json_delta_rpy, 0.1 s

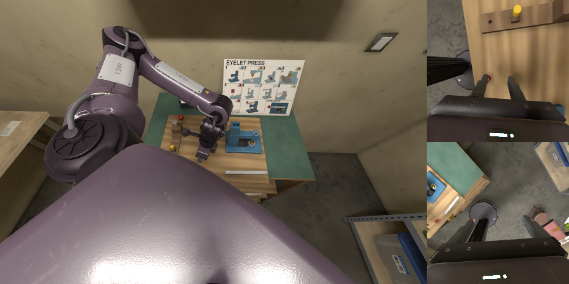R 414 -296 425, 0 0 -100, 0 -100 0, 110. L 281 264 96, -18 16 -97, 89 44 -9, 44. Base. Head 40 59. Camera 104 45 687, 39 33 -86, 64 -77 0

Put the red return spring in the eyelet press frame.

{"right": {"position": {"x": 0.6, "y": -0.9, "z": -0.4}}, "left": {"position": {"x": -8.2, "y": -12.2, "z": -10.1}, "rotation": {"roll": 2.2, "pitch": -1.2, "yaw": 3.3}}}
